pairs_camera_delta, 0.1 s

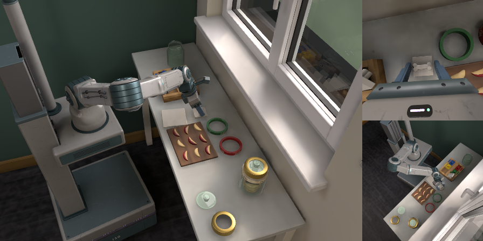R 86 -55 1519, 40 58 71, 21 70 -69, 61. Base. Camera 1079, -1 -70 -71

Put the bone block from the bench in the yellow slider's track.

position x=+1 y=+2 z=+3
